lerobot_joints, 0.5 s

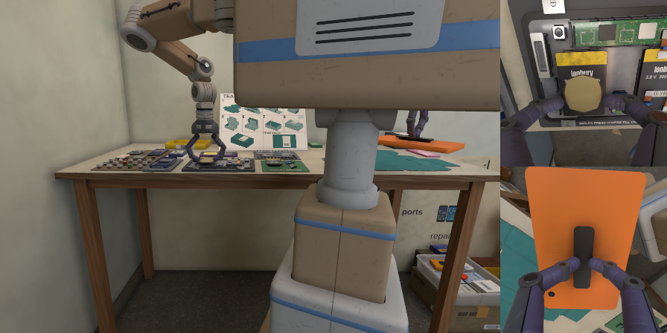R joints 111 19 -116 117 -64 9 36, 333 -165 939, 0 0 -100, -87 50 0, 10, tips 0 -13 144, 0 14 145. L joints 90 90 -121 123 -63 -17 -128, 194 474 822, 0 0 -100, 40 -92 0, 47, tips 0 32 132, 0 -32 132. Torso joints 523. Base. Camera -551 -9 1029, 89 38 -25, 39 -92 1
{"right_j1.pos": 111.5, "right_j2.pos": 18.8, "right_j3.pos": -116.1, "right_j4.pos": 116.7, "right_j5.pos": -64.4, "right_j6.pos": 8.7, "right_j7.pos": 35.6, "right_grip.pos": 8, "right_thumb_x.pos": 0.0, "right_thumb_y.pos": -12.7, "right_thumb_z.pos": 143.6, "right_index_x.pos": 0.0, "right_index_y.pos": 13.8, "right_index_z.pos": 144.9, "left_j1.pos": 89.9, "left_j2.pos": 90.3, "left_j3.pos": -120.6, "left_j4.pos": 122.8, "left_j5.pos": -62.7, "left_j6.pos": -16.7, "left_j7.pos": -128.3, "left_grip.pos": 38, "left_thumb_x.pos": 0.0, "left_thumb_y.pos": 32.2, "left_thumb_z.pos": 131.9, "left_index_x.pos": 0.0, "left_index_y.pos": -31.9, "left_index_z.pos": 131.9, "t1.pos": 523.4, "forward.pos": 0.0, "left.pos": 0.0, "turn_left.pos": 0.0}

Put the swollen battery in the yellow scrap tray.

{"right_j1.pos": 111.5, "right_j2.pos": 18.8, "right_j3.pos": -116.1, "right_j4.pos": 116.7, "right_j5.pos": -64.4, "right_j6.pos": 8.8, "right_j7.pos": 35.6, "right_grip.pos": 0, "right_thumb_x.pos": 0.0, "right_thumb_y.pos": 22.9, "right_thumb_z.pos": 118.8, "right_index_x.pos": 0.0, "right_index_y.pos": -34.8, "right_index_z.pos": 103.2, "left_j1.pos": 93.7, "left_j2.pos": 93.5, "left_j3.pos": -114.7, "left_j4.pos": 127.0, "left_j5.pos": -72.4, "left_j6.pos": -13.3, "left_j7.pos": -125.2, "left_grip.pos": 26, "left_thumb_x.pos": 0.0, "left_thumb_y.pos": 20.7, "left_thumb_z.pos": 127.3, "left_index_x.pos": 0.0, "left_index_y.pos": -13.4, "left_index_z.pos": 124.5, "t1.pos": 523.4, "forward.pos": 0.0, "left.pos": -0.1, "turn_left.pos": 0.0}
